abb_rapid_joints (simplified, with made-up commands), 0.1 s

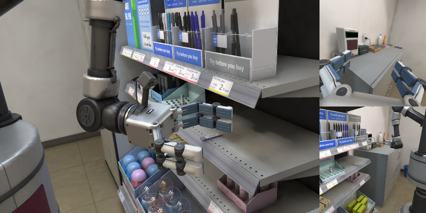R joints -45 53 139 -127 93 16, 479 154 207, 99 -15 -7, -16 -98 -12, 120. Torso joints 97. Camera 570 -254 412, -40 86 -32, 92 39 -10
MoveAbsJ [-44.7,53.4,138.5,-126.6,93.2,16.2], v10, fine, tool0;
g_MoveTo 119.9;
Set_torso [96.6];

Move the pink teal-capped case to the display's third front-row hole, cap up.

MoveAbsJ [-44.7,53.2,138.7,-126.6,93.1,16.1], v150, fine, tool0;
g_MoveTo 120.0;
Set_torso [73.7];
